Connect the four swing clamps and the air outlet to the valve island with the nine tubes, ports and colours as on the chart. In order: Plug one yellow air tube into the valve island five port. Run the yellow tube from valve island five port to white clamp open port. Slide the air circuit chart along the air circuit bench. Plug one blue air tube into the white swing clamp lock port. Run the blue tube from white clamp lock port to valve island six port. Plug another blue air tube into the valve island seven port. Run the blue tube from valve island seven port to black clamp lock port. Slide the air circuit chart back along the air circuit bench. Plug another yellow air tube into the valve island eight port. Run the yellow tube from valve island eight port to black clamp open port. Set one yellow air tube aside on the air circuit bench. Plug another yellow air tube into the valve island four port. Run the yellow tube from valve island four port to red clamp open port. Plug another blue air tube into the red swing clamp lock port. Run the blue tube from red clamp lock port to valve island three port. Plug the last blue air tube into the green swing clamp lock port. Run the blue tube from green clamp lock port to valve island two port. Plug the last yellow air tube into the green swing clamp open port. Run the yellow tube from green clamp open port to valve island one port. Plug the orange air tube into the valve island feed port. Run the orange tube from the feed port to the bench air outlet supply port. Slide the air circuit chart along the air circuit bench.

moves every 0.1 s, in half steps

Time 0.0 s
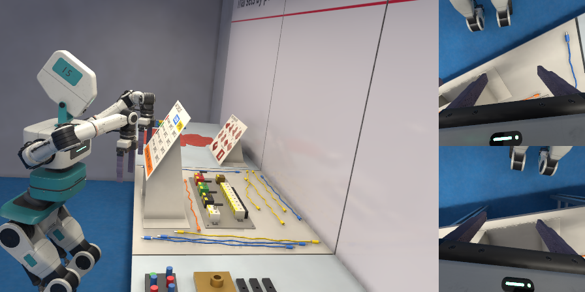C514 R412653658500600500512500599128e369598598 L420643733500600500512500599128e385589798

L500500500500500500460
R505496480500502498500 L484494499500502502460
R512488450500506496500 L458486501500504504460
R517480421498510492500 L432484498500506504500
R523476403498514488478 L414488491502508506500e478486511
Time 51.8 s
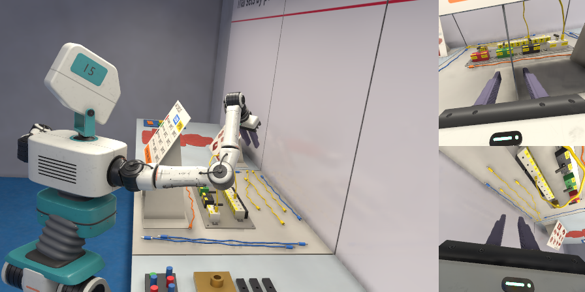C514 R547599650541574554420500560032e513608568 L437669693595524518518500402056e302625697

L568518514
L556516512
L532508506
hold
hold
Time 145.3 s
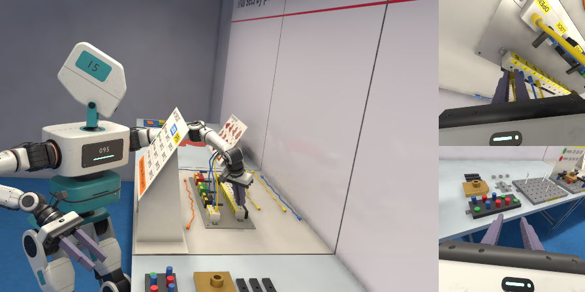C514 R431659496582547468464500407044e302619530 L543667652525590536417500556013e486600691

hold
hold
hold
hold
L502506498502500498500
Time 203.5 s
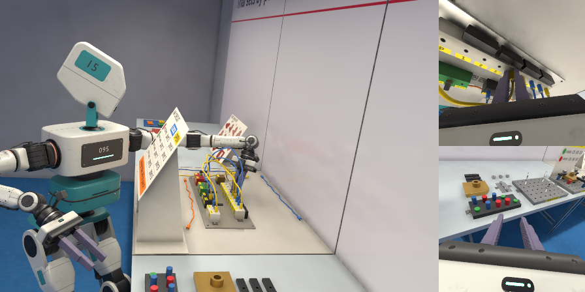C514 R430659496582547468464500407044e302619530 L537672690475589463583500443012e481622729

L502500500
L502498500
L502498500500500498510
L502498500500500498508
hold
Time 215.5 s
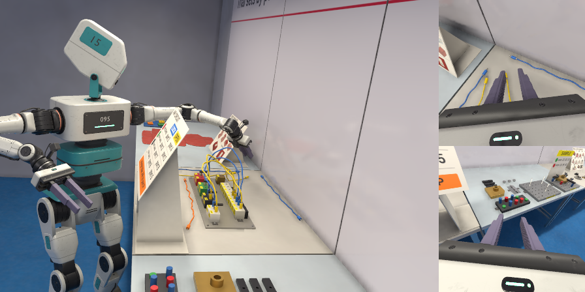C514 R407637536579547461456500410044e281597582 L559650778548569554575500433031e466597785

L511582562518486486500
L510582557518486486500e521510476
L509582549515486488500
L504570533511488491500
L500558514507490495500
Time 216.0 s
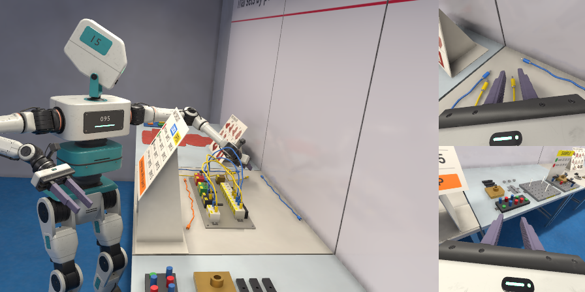C514 R407637536579547461456500410044e281596582 L562671792547555569583500444031e471601778

L500532504504496496500
hold
hold
hold
L504518502
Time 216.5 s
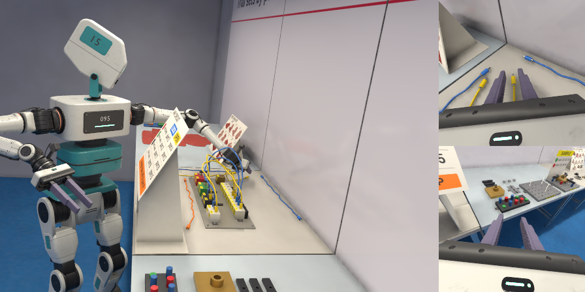C514 R407637536579547461456500410044e281596582 L562675793547553571584500445031e472603775

L505536507500504500500
L505540507
L504532504
L500522500
L498510500
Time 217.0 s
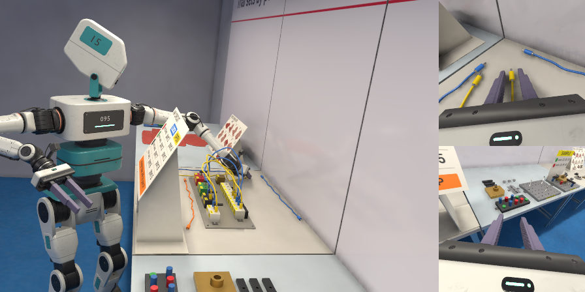C514 R407637536579547461456500410044e281596582 L563684794548552570583500444031e473606772

hold
hold
L500502500498502500469
hold
L500502500500500502500
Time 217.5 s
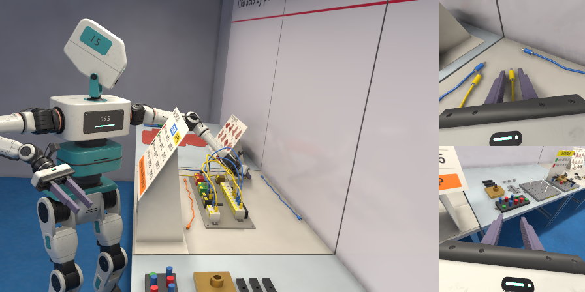C514 R407637536579547461456500410044e281596582 L563684794548553570582499443031e473606772

hold
L502502498500500500500
hold
hold
hold
L498476500498502502500
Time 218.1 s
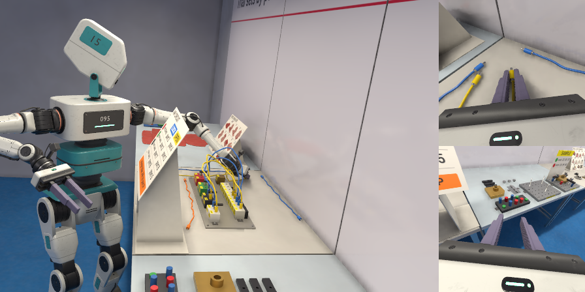C514 R407637536579547461456500410044e281596582 L563684794548553570582500443012e473606772

L498446498496504504500
L494420495489508509500
L491410487482514514500
L488408485478518516500
L486412482478520518500
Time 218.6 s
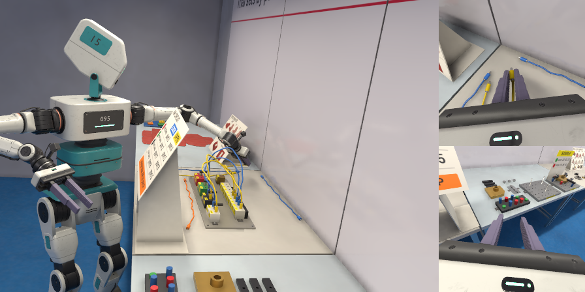C514 R407637536579547461456500410044e281596582 L560662791549568555575500434012e464599787

L480426478477520522500
L475442471477520524500
L468462466479518524500
L462478462479518524500
L456496459481518524500
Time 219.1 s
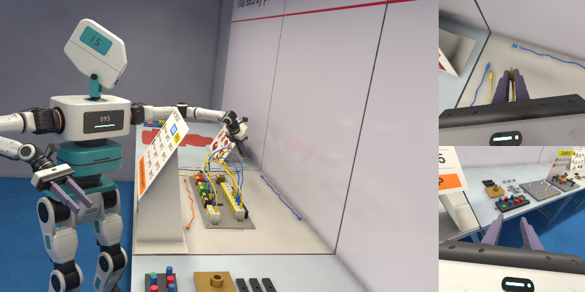C514 R407637536579547461456500410044e281596582 L552650782540586531561500421012e457598794

L453508454481518526500
L451512454481518528500
L449514454483518528500e500506500
L449514456483520528500
L448514458485520528500
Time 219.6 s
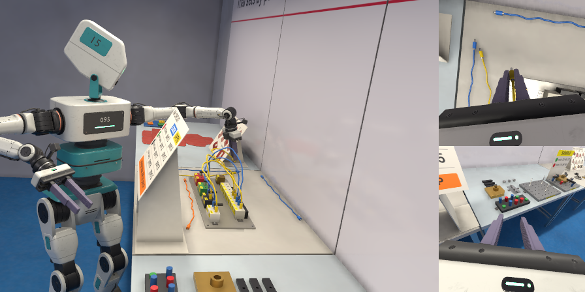C514 R407637536579547461456500410044e281597582 L538653770520597510546500411012e457598794

L448516458487520529500
L448518460487520529500
L448518462489520529500
L448518462491522527500
L446520464491522529500
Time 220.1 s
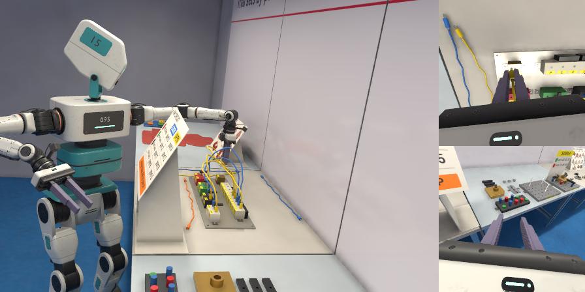C514 R407637536579547461456500410044e281597582 L524658759495600499527500404012e459598792

L445518466491522529500
L448514464493522529500
L446506464495522530500e521492476
Re500494500 L444500464497520530500e523488474
L444492464499520530500e523492470
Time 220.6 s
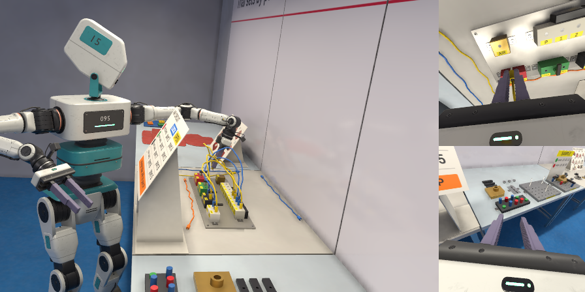C514 R407637536579547461456500410044e281596582 L508660749467594498507500400012e464596787

L442486461498520532500e524496468
L444486462499520530500e522494468
L457502471499516524500
L470522481500510516500
L485540492501504508500
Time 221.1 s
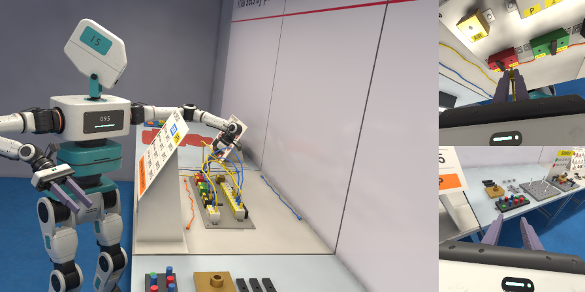C514 R407637536579547461456500410044e281596582 L497662742448585504493500400012e469596780

L496542498
L500528500
hold
hold
hold
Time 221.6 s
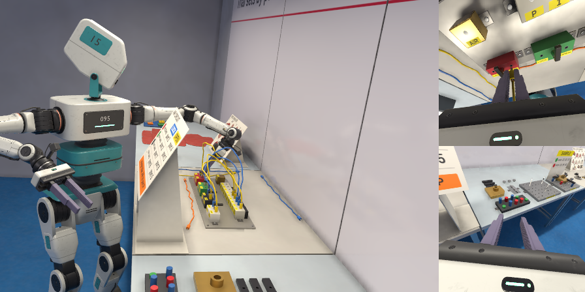C514 R407637536579547461456500410044e281596582 L496666742447585504493500400012e470597779

hold
L500504500
L500508500
L500510500
L500510500
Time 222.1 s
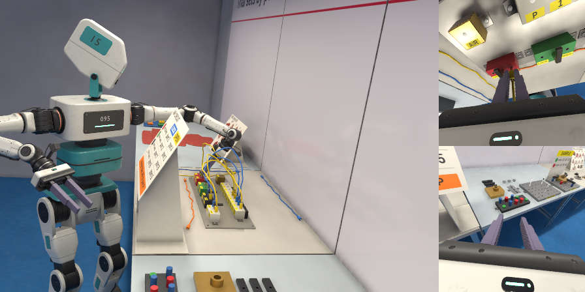C514 R407637536579547461456500410044e281596582 L497668742447585504493500400012e470597779

L500512500
L500512500
hold
hold
hold
L500514500
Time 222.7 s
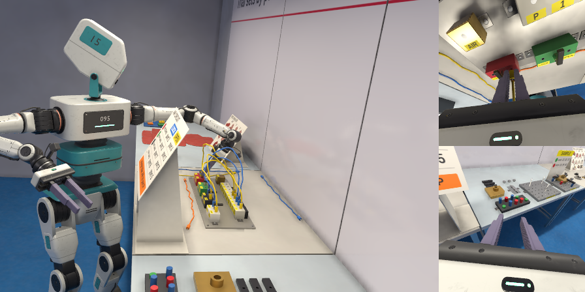C514 R407637536579547461456500410044e281596582 L496669742447585504493500400012e470597779

L500526500
L500530500
L500534500
L500530500
hold
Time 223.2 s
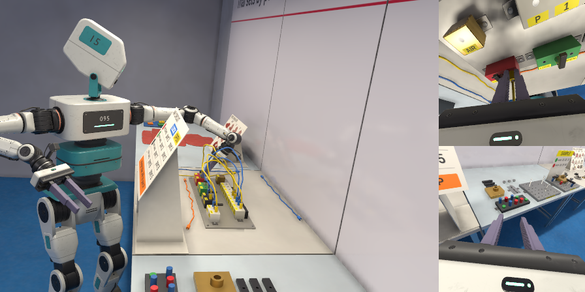C514 R407637536579547461456500410044e281596582 L496672742446584505492500400013e471598777

L502520500
L500512502
hold
hold
L502510500
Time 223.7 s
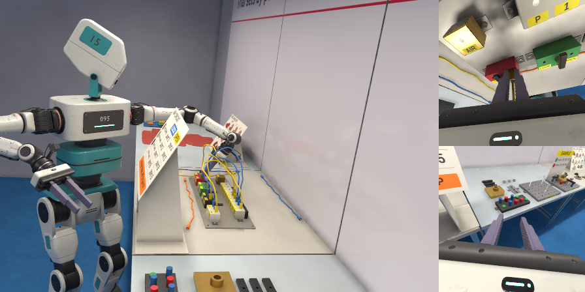C514 R407637536579547461456500410044e281597582 L496672742447584504492500400012e471598778

hold
hold
L500504500
L500498500
hold
L502498500500500500510
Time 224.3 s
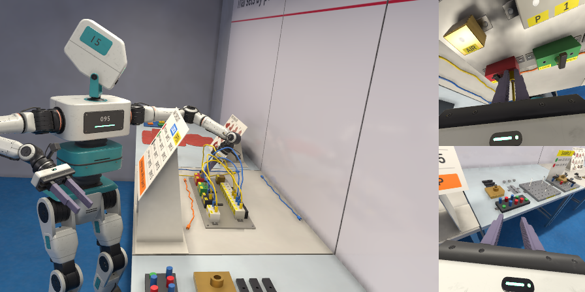C514 R407637536579547461456500410044e281597582 L496672742447585504493500400012e470598779

L502498500500500500509
hold
hold
L502496502
L516480500
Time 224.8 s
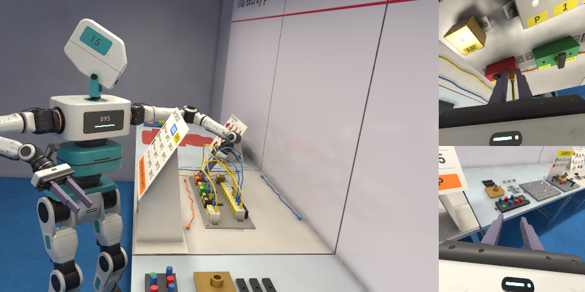C514 R407637536579547461456500410044e281596582 L497672742447585504493500400021e470598778

L534462500500500498500
L548450499499500492500
L556446500500498486500
L568438504500496478500
L580432507499494470500e503474492
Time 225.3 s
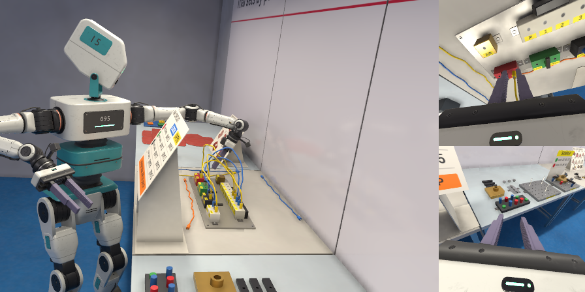C514 R407637536579547461456500410044e281596582 L513656742459591502495500400021e473595774

L579434517500494464500e495472506
L571438530500492464489
L557446547500490464500
L548458560502488464479
L543472563502488464500
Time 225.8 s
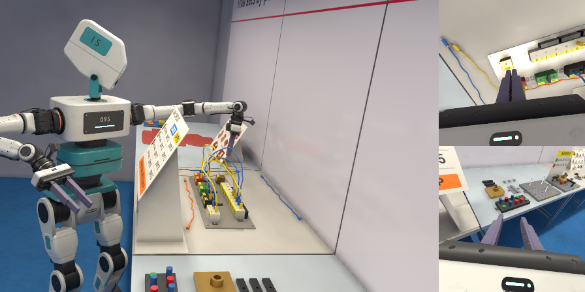C514 R407637536579547461456500410044e281597582 L529642753492600500505500400000e468591781

L545486561502488464500
L557510549504490464500
L569530534504494464500
L580550519504496464500
L589562510504498462500
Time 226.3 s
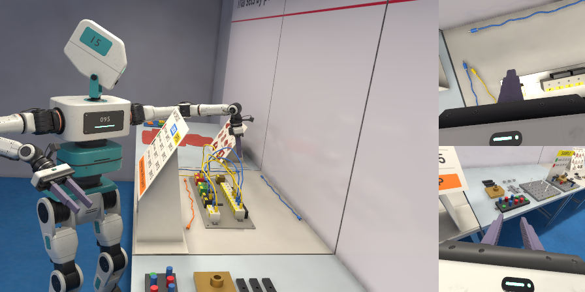C514 R407637536579547461456500410044e281597582 L548648763525597503512500401000e462596789

L594568504506498462500
L592568502506498462500
L590564504504498462500
L588558506504498462500
L583552509504496462500
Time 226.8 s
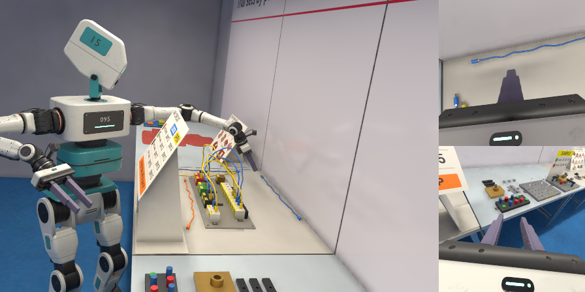C514 R407637536579547461456500410044e281597582 L572665765556582508514500401000e464597786

L577546511504496460500
L571536514506496460500e523506474
L563528513506496462500
L551518510506496468500
L533516510504496478500
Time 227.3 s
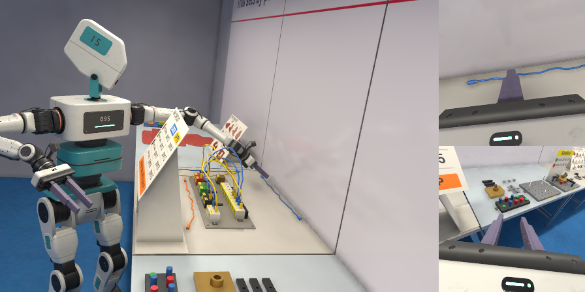C514 R407637536579547461456500410044e281597582 L589673768578560515518500402000e470600779

L517508506501498488500
L506502503
L502500498500500498500
L500500498
hold
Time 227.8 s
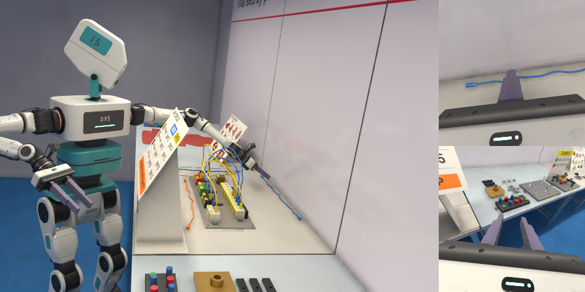C514 R407637536579547461456500410044e281597582 L590674768581557515519500402000e471602777

L502502502
L516514504
L528528505
L532534506
L527532507
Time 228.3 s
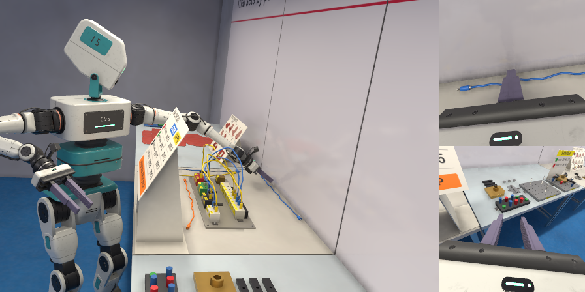C514 R407637536579547461456500410044e281597582 L596679769580557515518500402000e475605769

L518528504
L504526500
L478518496499500506500
L453508493499500510500
L435504489496500514500
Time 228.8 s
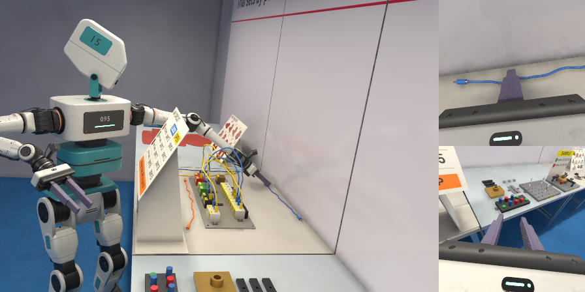C514 R407637536579547461456500410044e281597582 L591684769578561515519500402000e475607769

L427504486496500516500
L425504484496500516500
L425504484498500516500
L425504486498500516500
L425504486496500516500
